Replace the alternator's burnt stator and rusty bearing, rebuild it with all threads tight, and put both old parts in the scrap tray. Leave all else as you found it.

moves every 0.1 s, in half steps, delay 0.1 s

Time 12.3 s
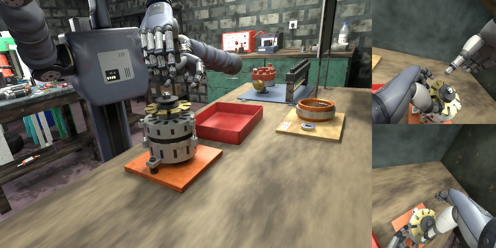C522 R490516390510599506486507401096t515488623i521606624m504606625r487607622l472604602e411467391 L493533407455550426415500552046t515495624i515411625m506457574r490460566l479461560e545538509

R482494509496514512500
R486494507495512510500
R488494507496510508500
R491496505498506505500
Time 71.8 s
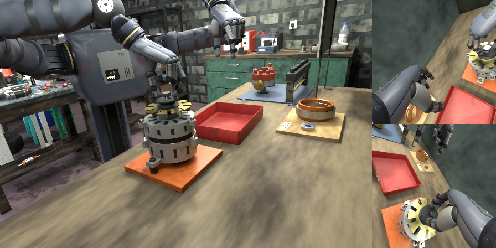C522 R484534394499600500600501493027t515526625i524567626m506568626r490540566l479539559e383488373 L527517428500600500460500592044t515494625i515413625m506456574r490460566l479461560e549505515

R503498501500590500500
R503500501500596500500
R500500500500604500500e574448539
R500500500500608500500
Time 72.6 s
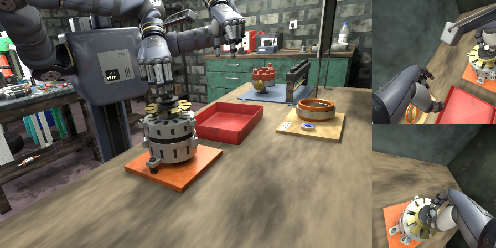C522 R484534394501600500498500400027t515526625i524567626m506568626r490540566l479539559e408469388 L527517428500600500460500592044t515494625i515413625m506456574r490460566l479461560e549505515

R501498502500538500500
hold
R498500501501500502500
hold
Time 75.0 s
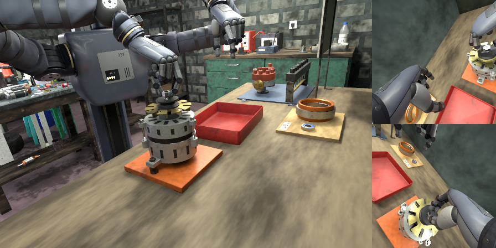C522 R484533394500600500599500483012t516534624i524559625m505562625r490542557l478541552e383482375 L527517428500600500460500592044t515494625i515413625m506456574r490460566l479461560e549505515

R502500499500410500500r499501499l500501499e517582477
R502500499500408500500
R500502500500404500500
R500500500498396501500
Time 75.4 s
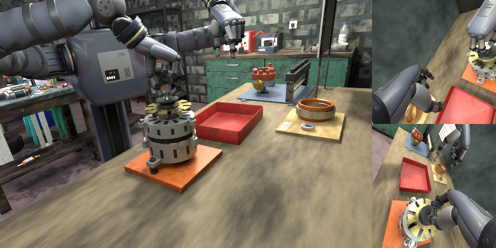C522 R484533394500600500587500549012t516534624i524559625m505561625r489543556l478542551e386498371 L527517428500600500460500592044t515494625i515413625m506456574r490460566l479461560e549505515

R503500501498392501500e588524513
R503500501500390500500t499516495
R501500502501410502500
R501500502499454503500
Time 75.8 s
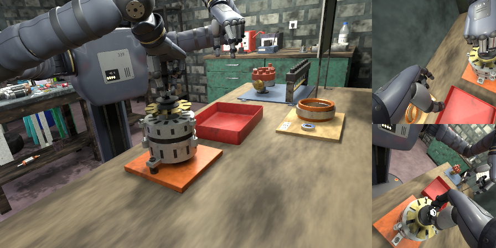C522 R484533394501600501527499596012t516534624i524559625m505561625r489543556l478542551e403504373 L527517428500600500460500592044t515494625i515413625m506456574r490460566l479461560e549505515

R501498502499486503500
hold
R499500503498500501500
hold
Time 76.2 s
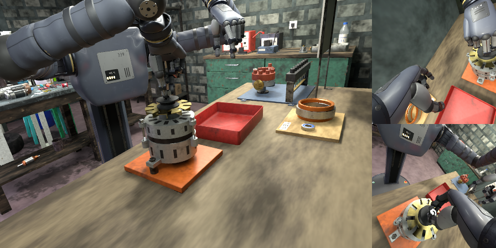C522 R484533394500600501515499599012t516534624i524559625m505561625r489543556l478542551e409505375 L527517428500600500460500592044t515494625i515413625m506456574r490460566l479461560e549505515

hold
R500492500
R500484500
R501480502e503482503
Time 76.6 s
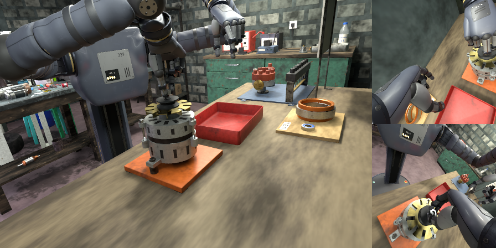C522 R484532394500600500515500599012t516533624i524559625m505561625r489543556l478542551e409504375 L527517428500600500460500592044t515494625i515413625m506456574r490460566l479461560e549505515

R501480502t498516494
R500480500
R499482498
R499488498
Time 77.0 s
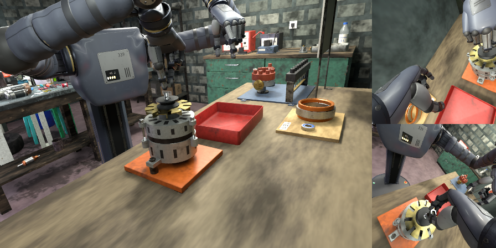C522 R484528394500600500515500599012t514534624i524558625m505562625r489543556l478542551e410501376 L527517428500600500460500592044t515494625i515413625m506456574r490460566l479461560e549505515

hold
Rt502516495
hold
R500500500500506500500
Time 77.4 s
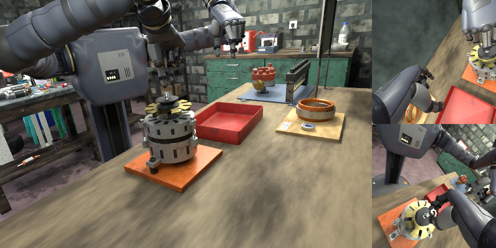C522 R484527394500600500515500599012t513534624i523558625m505562625r489543556l478542551e410501376 L527517428500600500460500592044t515494625i515413625m506456574r490460566l479461560e549505515

R500500500500542500500
R500500500500582500500e421494475
R496500499500600500500
R496498499500602500500
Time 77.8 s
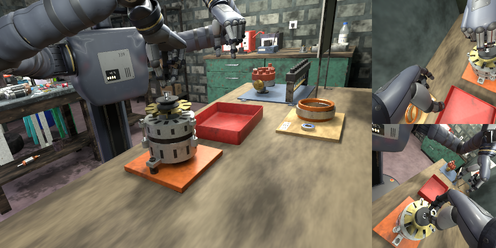C522 R484527394499600500553501585012t514534624i523558625m505562625r489543556l478542551e402500373 L527517428500600500460500592044t515494625i515413625m506456574r490460566l479461560e549505515

R500498500499600498500e424464496
R503500501499598498500
R501498502501594497500e453440513
R499498503501592497500
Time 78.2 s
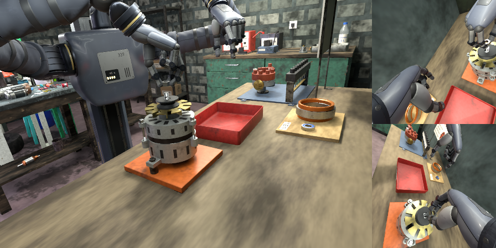C522 R484527394499600499596501526012t514534624i523558625m505562625r489543556l478542551e386493372 L527517428500600500460500592044t515494625i515413625m506456574r490460566l479461560e549505515

R498498501502592499500e494430525
R501500502500594500500
R509500488500574500500
R522500467500538500500
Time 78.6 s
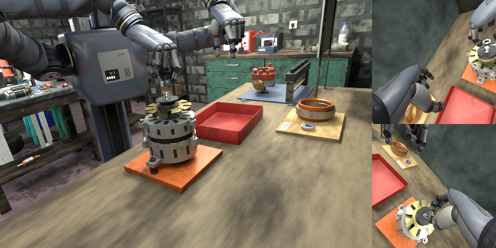C522 R484527394500600499592500460012t514534624i523558625m505562625r489543556l478542551e384478377 L527517428500600500460500592044t515494625i515413625m506456574r490460566l479461560e549505515

R530502449500514500500
R530508449500506500500t503516494
R529508451500506500500
R531506455500504500500e522506501
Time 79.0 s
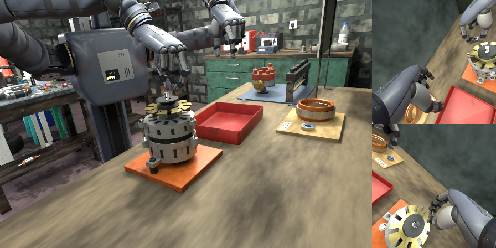C522 R490528383500600500586500449012t515534624i524558625m505562625r489543556l478542551e389478378 L527517428500600500460500592044t515494625i515413625m506456574r490460566l479461560e549505515

R529512456500504500500
R527522456500506500500
R526530454499506498500
R527530456499504498500
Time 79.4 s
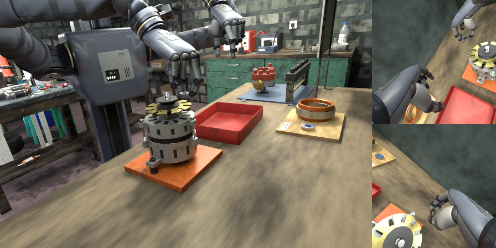C522 R497532373499600500584501446011t515534624i524559625m505562625r489543556l478542551e395481377 L527517428500600500460500592044t515494625i515413625m506456574r490460566l479461560e549505515

R526532459500504500500
R523538464498506501500
R522544467497506499500e525520499
R522544467499506498500e523520500
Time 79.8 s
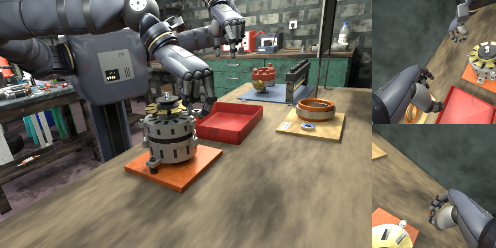C522 R502540365499600500582500443011t515534624i524559625m505562625r489543556l478542551e401486377 L527517428500600500460500592044t515494625i515413625m506456574r490460566l479461560e549505515

R520544467
R517550470500504500500t501515495
R515552476500506500500
R515552477500506500500
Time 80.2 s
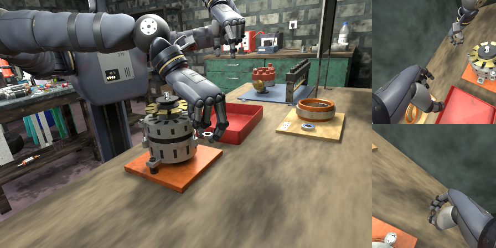C522 R506550358500600500580501440011t515534624i524559625m505562625r489543556l478542551e406492376 L527517428500600500460500592044t515494625i515413625m506456574r490460566l479461560e549505515

R517562470499506498500
R522580462499508498500e536544506
R523584464500508500500
R516572475498506501500
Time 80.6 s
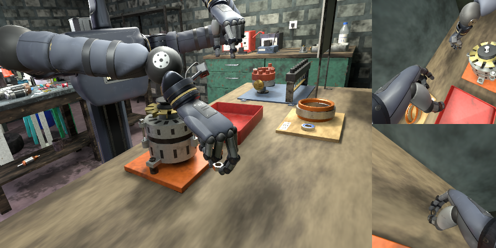C522 R511565351500600501577500436012t515534624i524559625m505562625r489543556l478542551e412501377 L527517428500600500460500592044t515494625i515413625m506456574r490460566l479461560e549505515

R510556486497504499500
R505542492
R502536495
R501536497500500500500
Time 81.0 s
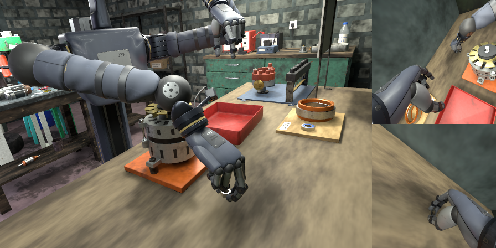C522 R513577348500600500575500434012t515534624i524559625m505562625r489543556l478542551e417509378 L527517428500600500460500592044t515494625i515413625m506456574r490460566l479461560e549505515

R500528500t500508498i499496499m500495498
Rt500501500i500499500m500499500
Rt500499500i500501500m500502500
Rt500498500i500503500m500503500
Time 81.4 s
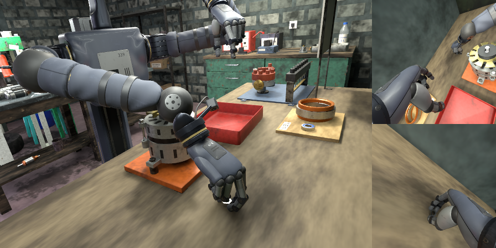C522 R513582348500600500575500434014t515532624i524559626m505563626r489543556l478542551e418512379 L527517428500600500460500592044t515494625i515413625m506456574r490460566l479461560e549505515

Rt500497500i500504500m500504500
Rt500492500i500510500m500507500r500499502l500499501
Rm501505500r500498506l501497503
R500500500r500499504l501498506
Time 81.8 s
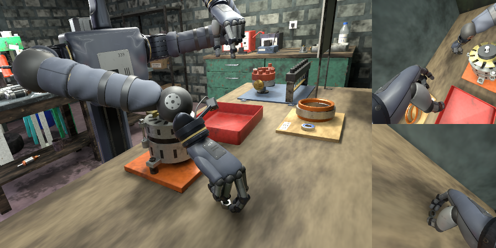C522 R513582348500600500575500434026t515527624i524567626m505569625r490542557l478542551e418512379 L527517428500600500460500592044t515494625i515413625m506456574r490460566l479461560e549505515

Rt500498500r500500503l500500504
Rr500499505l500500502
Rl500500502
Rr500500504
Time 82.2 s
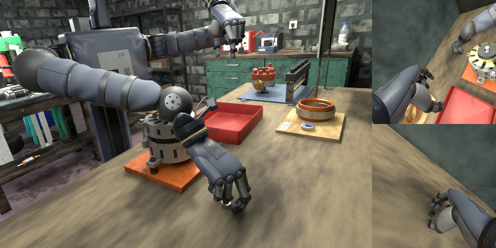C522 R513582348500600500575500434032t515524624i524570626m506570625r490540563l478540556e418512379 L527517428500600500460500592044t515494625i515413625m506456574r490460566l479461560e549505515

Rl501500502
hold
hold
R498474501t500492500i500508500m500508500l500499501e497480499
R496448506t500483500i500517500m500517500e490462497
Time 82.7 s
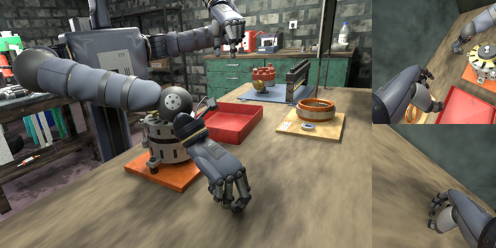C522 R513582348500600500575500434032t515523624i524571626m506571625r490541566l479540558e418512379 L527517428500600500460500592044t515494625i515413625m506456574r490460566l479461560e549505515

R490426514500498500500t500482500i500517500m500517500
R484420525500496500500
R482426528500496500500
R484440525500496500500
